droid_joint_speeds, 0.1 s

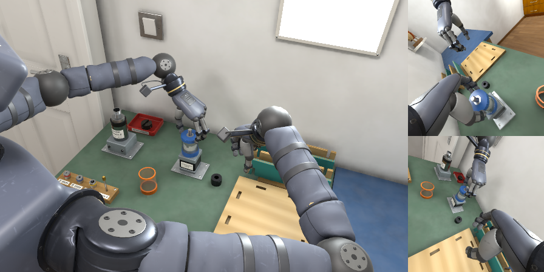R joints 68 60 -64 107 80 -62 1, 541 -218 200, 0 0 -100, 73 69 0, 50, tips 15 14 124, 24 79 125, 6 79 125, -10 41 66, -21 39 60. L joints 78 12 -77 53 106 -71 -61, 615 -11 147, 0 0 -100, 10 100 0, 47, tips 15 -16 124, 24 -78 125, 6 -78 125, -10 -43 56, -22 -42 51. Torso joints 729. Base. Camera -116 -455 849, 68 37 -64, 49 -87 2

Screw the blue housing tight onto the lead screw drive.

[0.01, -0.01, 0.00, 0.00, -0.01, -0.01, 0.01, 0.48, 0.000, 0.000, 0.000, 0.000, 0.000, 0.000, 0.000, 0.000, 0.000, 0.000, 0.000, 0.000, 0.000, 0.000, 0.000, 0.14, -0.69, 0.10, -1.38, 0.14, -0.95, -1.58, 0.66, -0.001, 0.051, 0.019, -0.001, -0.029, 0.010, 0.000, -0.030, 0.010, 0.000, 0.000, 0.000, 0.000, 0.000, 0.000, -0.001, 0.000, 0.000, 0.00]
